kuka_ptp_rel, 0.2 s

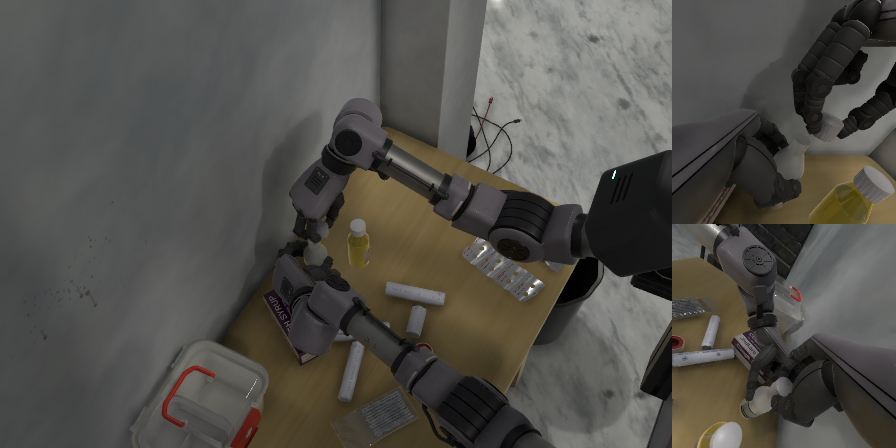R joints 63 -2 48 34 -94 -62, 699 -153 158, 2 1 -100, 33 94 2, 19, tips 15 31 123, 22 65 125, 5 65 125, -12 43 55, -28 40 50. L joints 54 -21 31 36 -39 9, 712 -138 74, -4 -82 -57, -100 5 -1, 38, tips 16 -20 124, 23 -73 125, 5 -73 125, -12 -43 55, -28 -40 51. Torso joints 359. Base. Camera 231 619 1600, 26 -46 -85, -90 -44 -4

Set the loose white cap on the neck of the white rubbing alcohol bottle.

R: PTP_REL {A1 3.15, A2 -0.66, A3 -6.57, A4 -0.55, A5 2.50, A6 -1.18}
R: GRIP(3.9)
L: PTP_REL {A1 -0.06, A2 0.02, A3 0.12, A4 -0.05, A5 -0.08, A6 0.03}
L: GRIP(23.1)
